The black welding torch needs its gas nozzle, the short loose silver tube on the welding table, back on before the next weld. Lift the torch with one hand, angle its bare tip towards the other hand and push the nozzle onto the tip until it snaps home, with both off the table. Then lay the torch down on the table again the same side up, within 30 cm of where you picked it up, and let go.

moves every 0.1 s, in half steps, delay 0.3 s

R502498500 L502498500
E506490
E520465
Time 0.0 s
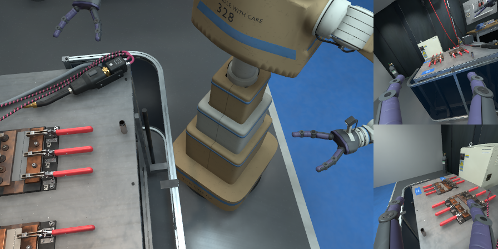C561 R415695433481529406405517525126t500426646i500574647e440630528 L591728353404507475478534591126t500575646i500426647e665707425

E540431
E557401
E565386
E561392
E547418
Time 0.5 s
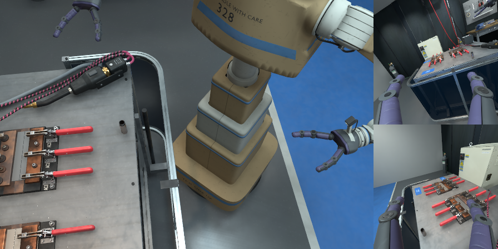C561 R415695432481529406405517525126t500426646i500574647e440630528 L591728353404507475478534591126t500575646i500426647e665707425

hold
hold
hold
hold
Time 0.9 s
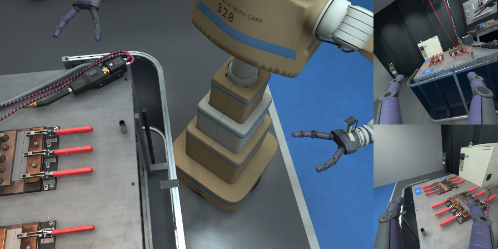C561 R415695432481529406405517525126t500426646i500574647e440630528 L591728353404507475478534591126t500575646i500426647e665707425

hold
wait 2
R507496495504498500500t500510500i500490500 L482492509487506498500t500489500i500511500
R514496489511498501500t500512500i500488500 L458484517474512493500t500488500i500512500
R522498484514496503500t500511500i500489500 L433474526458518490500t500489500i500511500
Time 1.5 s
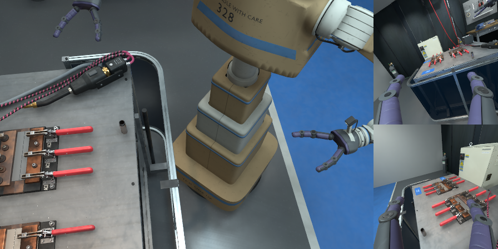C561 R415695432481529406405517525126t500426646i500574647e440630528 L591728353404507475478534591126t500575646i500426647e665707425

R523500481517496502500t500508499i500490499 L419470530450522488500t500492499i500510499
R528498476520494501500t500506500i500489500 L409466537443526489500t500493500i500511500
R532498472521494502500t500506500i500489500 L408464538441526488500t500494500i500511500
R539498468525492504500t500506500i500488500e517452455 L407464537439528491500t500494500i500512500
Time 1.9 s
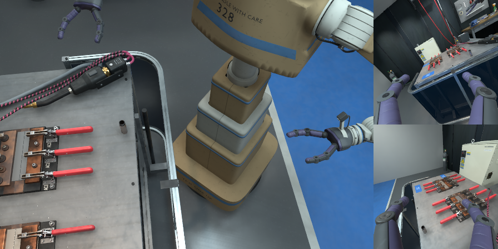C561 R417695431482534408404515524109t500437646i500562647e441626526 L583725356402507480486550586109t500563646i500437647e664708424

R541498467528492503500t500507500i500489500e519452454 L407464537440528494500t500494500i500512500
R540498466529492501500t500507500i500489500e520454452 L404464538439528496500t500493500i500512500
R540498466529490501500t500508500i500488500e520458447 L404464538438528498500t500492500i500512500
R538498470526490502500t500508500i500488500e519466449 L406464539439530500500t500492500i500512500
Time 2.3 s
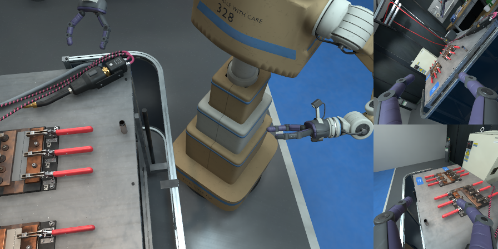C561 R423696425485548413403510522089t500444646i500550647e443618519 L563719364401510495505581559089t500555646i500450647e662712415

R534498473524492501500t500508500i500495500e517472455 L406464539440530503500t500492500i500505500
R531498475521492502500t500508500i500495500e514480460 L406464539441530506500t500492500i500505500
R527498478517494502500t500509500i500497500e509486464 L407464537440530507500t500491500i500503500
R525498481515494501500t500502500i500494499e507488468 L404462538441532510500t500497500i500506499
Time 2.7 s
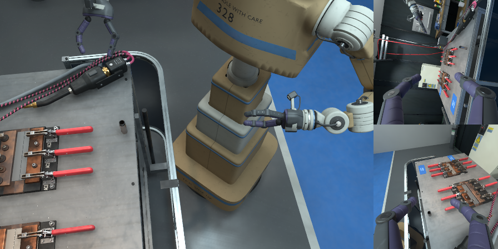C561 R431696418489564423402504517066t500454646i500537647e447610508 L543712372401512510514597518066t500546646i500464647e653719398

R521498486513494500500t500513498i500477494e507490470 L404462538442532513500t500486498i500523494
R518498487512494499500t500505500i500499500e504494475 L406464539444530514500t500495500i500501500
R517496489512496499500e498500481 L403464540442532517500t500497500i500500501
R515496492509496500500t500499501e496504487 L403464540443532518500t500502501i500489503
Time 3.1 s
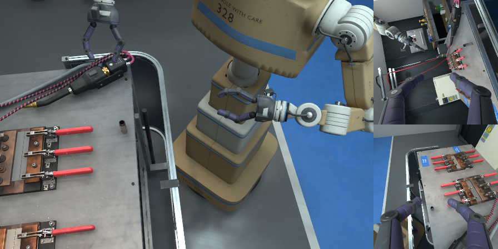C561 R437697413492573432401501513052t500463646i500532647e449606501 L523705380404514526507596474051t500537646i500469647e633723379

R513496493506498501500e496504487 L403464540444532521500
R509498496504498500500e497502489 L403462540445532524500
Re496502494 L406464539449532525500i500498500
L406464539450532528500
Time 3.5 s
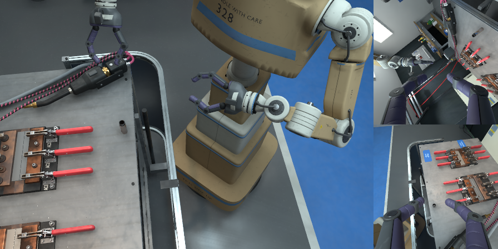C561 R440697411494578438401501510042t500468646i500527646e450606497 L506699387409516539490581443040t500531646i500474646e607720367

L410466535452530527500
L424470531460524525500
L440476525468520522500
L456480520476516517500
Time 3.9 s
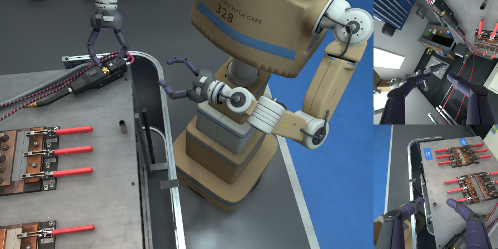C561 R441697410495580440400500509045t500468646i500530647e449606496 L486692395417518553462551423045t500532646i500470647e584710362

L469484513483510511500
L483490507490504506500
hold
hold
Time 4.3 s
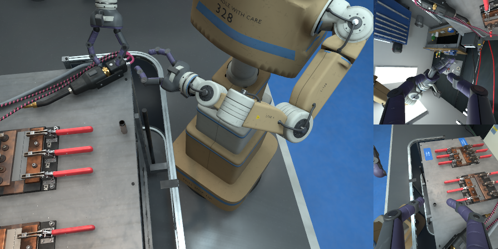C561 R441697410495580440400500509045t500468646i500530647e449606497 L471687401424519562442522422046t500532646i500469647e570698361

L504496500500500500500
hold
hold
hold
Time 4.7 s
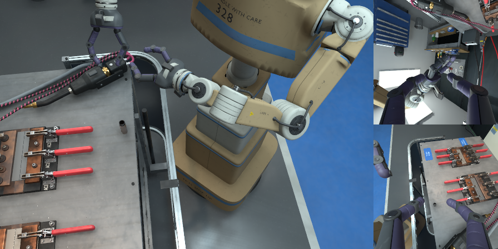C561 R441697410495580440400500509045t500468646i500530647e449606497 L467686403425520563439515423046t500532646i500469647e568696361

hold
R504496500 L506496501
R506494501 L508494502
hold
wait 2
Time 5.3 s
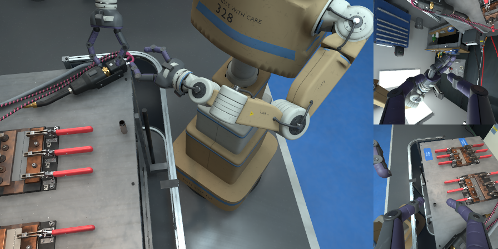C561 R441697410495580440400500509045t500468646i500530647e449606497 L467686403425520563438515423046t500532646i500469647e568696361

hold
R504500500 L504500500
R504508500e494516499 L504508500e498508499
R504518500e490530502 L504518502e499518497
R504526502e492540503 L504528502e501526494
R504534502e493544501 L504534502e502532492
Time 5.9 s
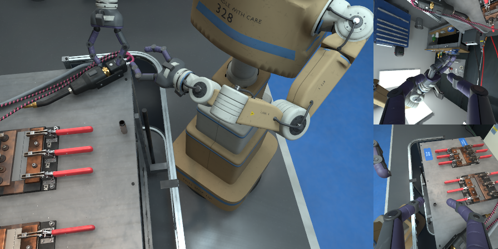C561 R441697410495580440400500509045t500468646i500530647e450606497 L468686403425520563438515423046t500532646i500469647e568696361

R504544502e490552497 L504546500e503540495
R504552500e486556493 L503552499e505544496
R503550499e488554494 L503550499e504544497
R502544501e493550496 L504544502e502542496
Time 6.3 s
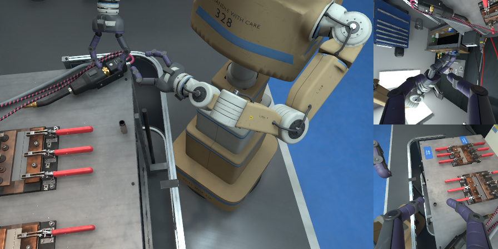C561 R441703410495580440400500509045t500468646i500530647e448613498 L468692403425520563438515423046t500532646i500469647e569701360

R502538501e496548498 L504538502e500540496
R504540502e496548498 L504540500e500540496
R504542502e495548497 L504542500e500542496
R504544500e493550496 L504544500e500544496
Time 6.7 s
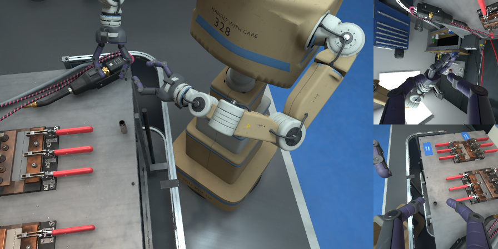C561 R441714410495580440400500509045t500468646i500530647e446623497 L468702403425520563438515423046t500532646i500469647e569711359

R504540500e495548497 L504540502e497542496
R504542500e495548497 L504542502e499542497
R502538501e495546497 L504540502e499540497
R502538501e495546497 L504538502e500540496
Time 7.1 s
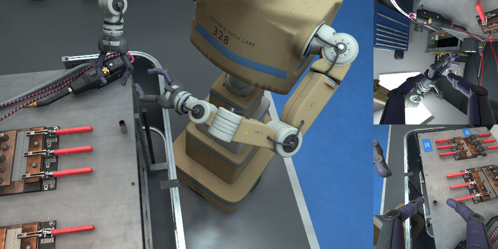C561 R441723410495580440400500509045t500468646i500530647e446633498 L468712403425520563438515423046t500532646i500469647e570719358

R504540502e495546497 L503540499e500540496
R504540502e496546495 L503540499e498540495
R504540500e496548495 L503542499e500542496
R503538499e496546498 L504538502e497542496
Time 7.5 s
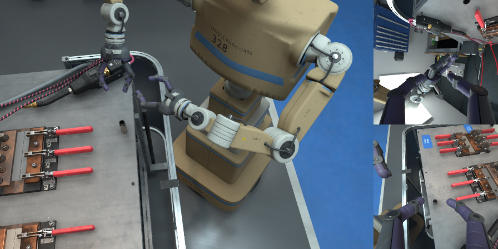C561 R441732410495580440400500509045t500468646i500530647e445643498 L468720403425520563438515423046t500532646i500469647e570728358

R502538501e495546497 L504538502e497542496
R502538501e495546497 L504538502e497542496
R504542502e493548496 L504542500e500542496
R504538502e495546497 L504538500e498540495
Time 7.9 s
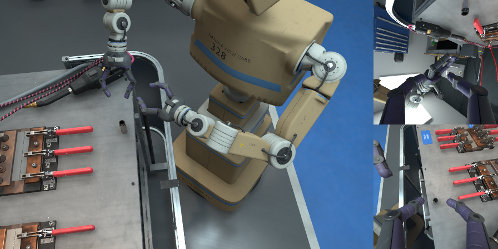C561 R441740410495580440400500509045t500468646i500530647e444652498 L468728403425520563438515423046t500532646i500469647e570737357

R504540500e495546497 L504540500e498542495
R503538499e495546497 L502538501e498542495
R502538501e495548497 L502540501e498542495
R504536502e496548500 L504536502e497540492
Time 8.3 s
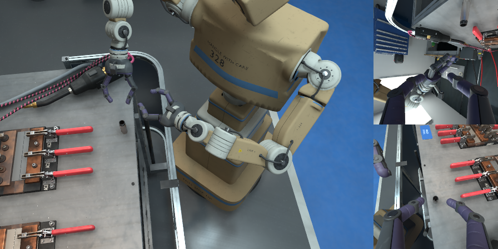C561 R441750410495580440400500509045t500468646i500530647e443661499 L468738403425520563438515423046t500532646i500469647e570746356

R504530502e499544502 L504530502e496538491
R504518502e499534502 L504518502e496526494
R502508501e496520498 L504508502e498512495
Re496506495
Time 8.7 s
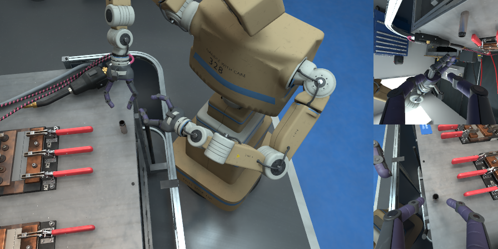C561 R441758410495580440400500509045t500468646i500530647e443670499 L468747403425520563438515423046t500532646i500469647e569755355

hold
hold
hold
hold
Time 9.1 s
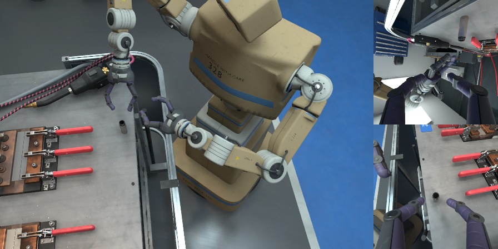C561 R441761410495579440400500509045t500468646i500530647e443675500 L468749403425520563438515423046t500532646i500469647e569758354

R503512495t500504499i500495499e484516487
R504526488t500513497i500482495e471530478
R500542482t500507499i500491498e460544468
R501548480t500499501i500503501e461544462
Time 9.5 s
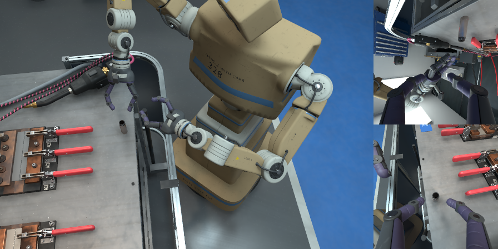C561 R441761410495580440400500509045t500468646i500530647e442675500 L468749403425520563438515423046t500532646i500469647e569758354

R500548482i500509503e466544462
R501538485499500502500e473540470
R501532489e481530477
R502522492e488520480
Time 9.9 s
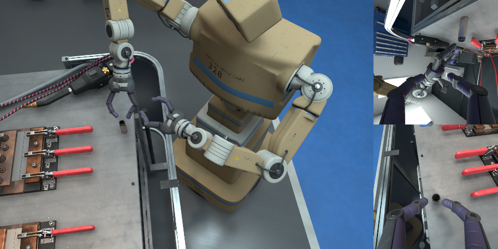C561 R441770406495580440400500509032t500474646i500523645e436682495 L468749403425520563438515423046t500532646i500469647e569758354

R503510495e494512486
hold
hold
Rt500506500i500495500
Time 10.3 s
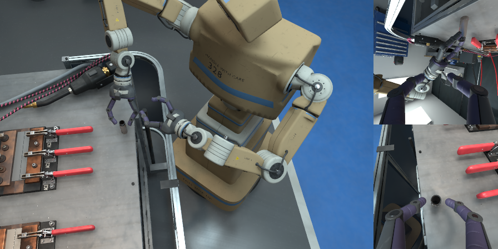C561 R441777404494580440400500509039t500472646i500528647e432688490 L468749403425520563438515423046t500532646i500469647e569758354

hold
Rt500506500i500494500
Rt500506500i500494500
Rt500506500i500495500
Rt500506500i500494500
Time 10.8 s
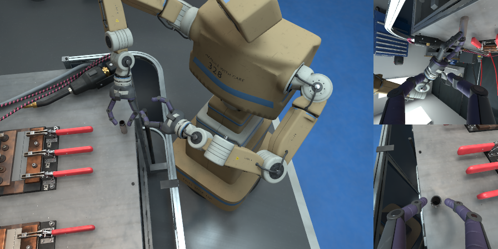C561 R441777403494579440400500509032t500476646i500525647e432688490 L468749403425520563438515423046t500532646i500469647e569758354

Rt500506500i500494500
Rt500501500i500497500
Rt500513494i500481492
Rt500525486i500464479
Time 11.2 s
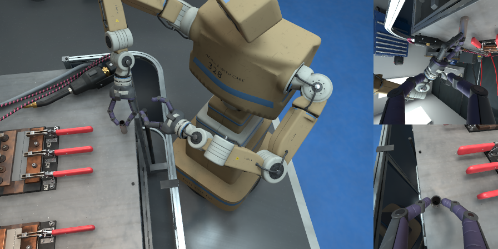C561 R441777403494580440400500509020t500483646i500519647e432688490 L468749403425520563438515423046t500532646i500469647e569758354

Rt500534479i500454467
Rt500532480i500455468
hold
Ri500455469
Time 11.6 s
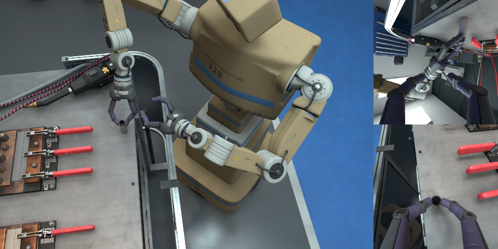C561 R441777403494580440400500509015t500485646i500517646e432688490 L468749403425520563438515423046t500532646i500469647e569758354

Rt500531481
hold
Rt500526486i500460476
Rt500521490i500467483
R502496501t500515494i500476489
Rt500515494i500477490
hold
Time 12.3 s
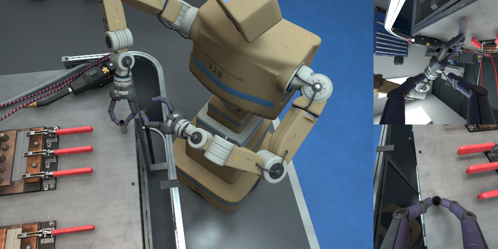C561 R441777403494580440400500509014t500486645i500516646e432688490 L468749403425520563438515423046t500532646i500469647e569758354

hold
R502474501
R504448502
R507422504501502498500 L498498504
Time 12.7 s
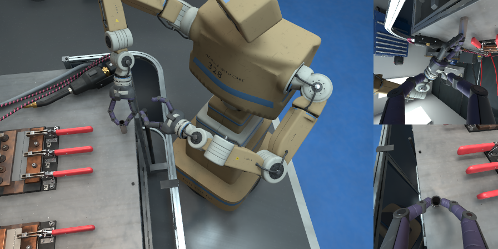C561 R440777403494580440400500509015t500485646i500516646e432688490 L468749403425520563438515423046t500532646i500469647e569758354

R511410510500502496500t500518492i500475488 L491500509
R519412528502504487500t500521490i500470485 L486502513
R533424546502506479500t500524488i500466481 L484504514
R537440550503508477500t500527485i500462477 L486502515
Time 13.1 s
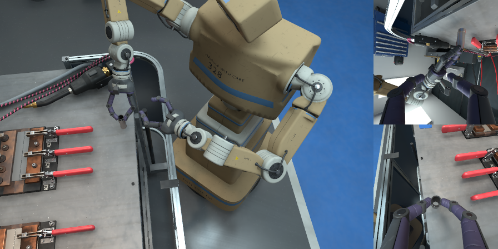C561 R441766404495580440400501510015t500485646i500516646e435684494 L467750403425520563438515423046t500532646i500469647e569758354

R535456545503506477500t500530483i500458473 L486502513
R526468536503506481500t500532480i500455469 L491502509
R520476526502504487500 L495500506
R514486516501502494500 L498498504
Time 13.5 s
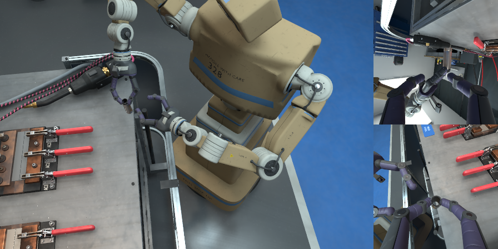C561 R446753411502580440402512513014t500486646i500516646e439681507 L464751406426520564438515423046t500532646i500469647e566758356

Rt500531481
hold
R503496499
L502498501t500495500i500505500
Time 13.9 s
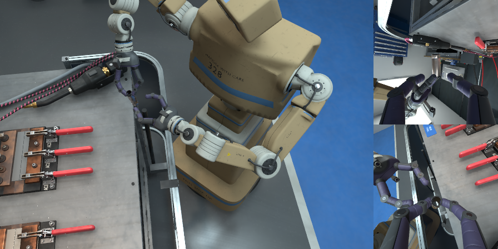C561 R450748417508580441404522516013t500486645i500516646e440683515 L462751407425520563438515423046t500532646i500469647e564758357

L494500508t500491498i500513497
L486502515t500496500i500504500
L477504522t500488497i500517495
L473504527t500501501i500496501
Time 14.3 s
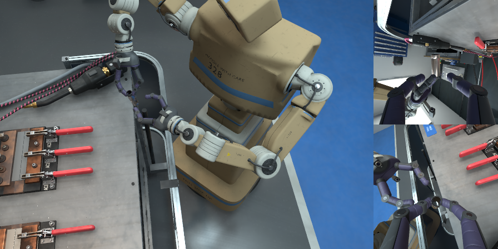C561 R450748417508580441404522516013t500486645i500516646e440683514 L462751407425520563438515423042t500530646i500471647e564758357

L473504527i500496501
L476502521
L483502516
L489502512t500501500
